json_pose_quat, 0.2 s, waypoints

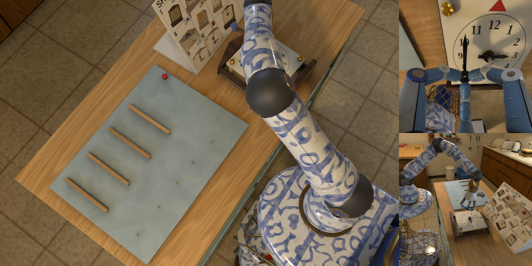R 445 -264 130, -15 -2 -99, -57 -81 10, 14, tips 0 -16 132, 12 7 133, -13 7 132. Base. Camera 209 351 1213, 22 -28 -93, -82 -57 -3
{"arm": {"position": [0.445, -0.264, 0.130], "rotation": [0.033, 0.950, -0.302, -0.070], "gripper": 0.014, "thumb": [0.000, -0.016, 0.132], "index": [0.012, 0.007, 0.133], "middle": [-0.013, 0.007, 0.132]}, "base": [0.000, 0.000, 0.000]}

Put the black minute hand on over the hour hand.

{"arm": {"gripper": 0.000, "thumb": [0.000, -0.010, 0.129], "index": [0.005, 0.002, 0.128], "middle": [-0.006, 0.002, 0.127]}, "base": [-0.001, -0.032, 0.000]}
